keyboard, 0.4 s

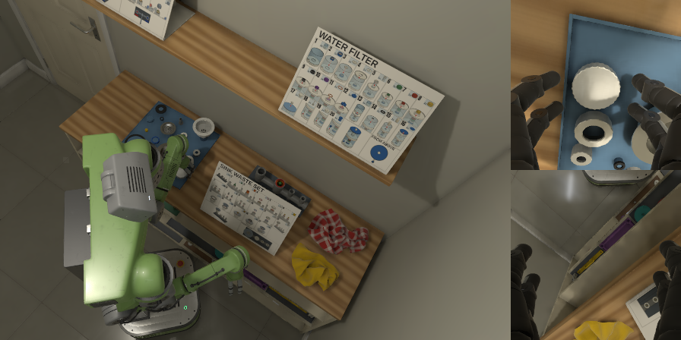R 92 1614 358, 0 100 0, -20 0 98, 126, tips 18 -74 147, 18 74 147, -18 74 147, -18 -74 147. L -167 1729 885, 0 100 0, -94 0 35, 73, tips 18 44 146, 18 -45 147, -18 -45 147, -18 45 147. Base. Camera 1775, 10 88 46, 99 -12 0

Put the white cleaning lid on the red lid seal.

L> d1 f1 w1
